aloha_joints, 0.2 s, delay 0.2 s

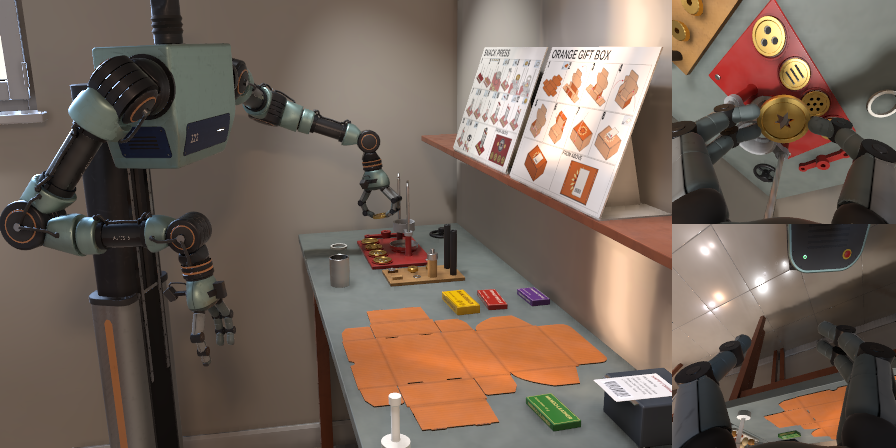R joints -45 7 137 4 -84 -85, 215 -249 81, 14 0 -99, 0 100 0, 74, tips 0 -46 145, 12 45 147, -12 45 147. L joints -16 72 76 81 -62 -36, 386 635 127, 16 -4 -99, -93 33 -16, 47, tips 0 33 131, 12 -31 131, -12 -31 131. Torso joints 889. Base. Camera 765 -1404 645, -24 94 -25, 97 24 -4
[-0.282, 1.252, 1.324, 1.417, -1.077, -0.627, 0.37, 0.000, 0.033, 0.131, 0.012, -0.031, 0.131, -0.012, -0.031, 0.131, -0.782, 0.119, 2.391, 0.075, -1.465, -1.482, 0.59, 0.000, -0.046, 0.145, 0.012, 0.045, 0.147, -0.012, 0.045, 0.147, 0.889, 0.000, 0.000, 0.000]

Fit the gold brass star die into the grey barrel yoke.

[0.235, 0.983, 0.963, 1.002, -1.401, -0.843, 0.25, 0.000, 0.026, 0.128, 0.012, -0.026, 0.129, -0.012, -0.027, 0.130, -0.782, 0.123, 2.390, 0.078, -1.465, -1.479, 0.59, 0.000, -0.046, 0.145, 0.012, 0.045, 0.147, -0.012, 0.045, 0.147, 0.889, 0.000, 0.000, 0.000]
